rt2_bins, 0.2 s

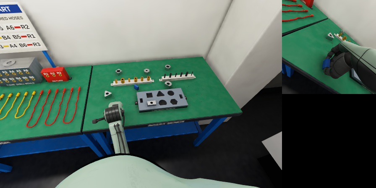R 547 -54 33, 0 0 -100, 97 -26 0, 19, tips 19 34 148, 31 83 150, 8 61 147, -14 49 77. Base. Camera 100 -31 772, 58 -26 -77, -41 -91 0

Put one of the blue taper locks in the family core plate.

0 128 127 132 128 128 128 247 128 127 128 128 127 128 128 128 128 128 128 126 128 128 128
